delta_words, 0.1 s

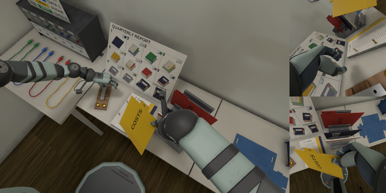R 25 567 153, -65 73 23, 75 65 6, 0, tips 12 34 104, 20 42 105, 5 43 105, -8 36 46. L -187 744 397, 31 95 -1, -95 31 -1, 30, tips 12 -18 104, 20 -61 105, 5 -61 105, -9 -34 55. Base. Camera 841, -2 91 42, 100 2 0

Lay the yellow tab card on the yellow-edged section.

R left 15 down 10 away 3 cw 9 tipleft 8t502518492i497491496m499492496r500500500 L right 0 open 1t500500500i500500500m500500500r500500500 B500500500
